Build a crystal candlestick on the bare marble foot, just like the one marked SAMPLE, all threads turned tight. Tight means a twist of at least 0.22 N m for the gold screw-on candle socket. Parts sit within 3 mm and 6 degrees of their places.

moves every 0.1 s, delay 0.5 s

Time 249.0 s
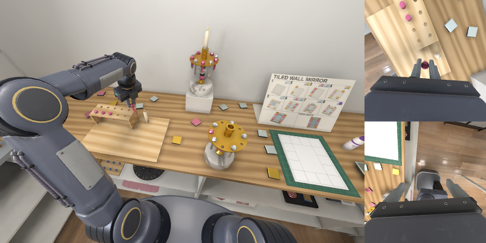C549 R624580249500600500507500400110e572547197 L442611375480596518568500573020e432538291 E508549

L562487484499517499500
L564486484500517500500
L562486484500517500500
L562486484500517499500
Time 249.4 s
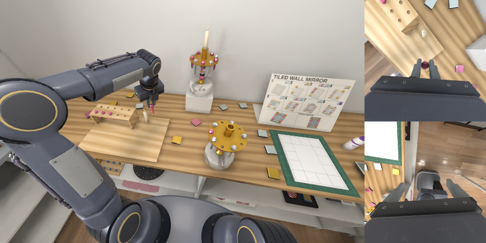C549 R624580249500600500507500400110e572547197 L470604368486596523585500552020e436536289 E508549

L564486483500517499500
L562487483500517500500
L562487483500517500500
L561487484500517499500
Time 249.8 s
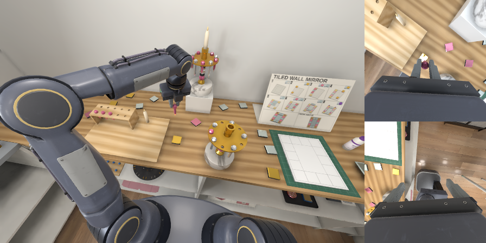C549 R624580249500600500507500400110e572547197 L497599361492597525596501529020e444537293 E508549

L553490486500514499500
L541495489501511499500
L523504493501507499500
L510511496500504500500
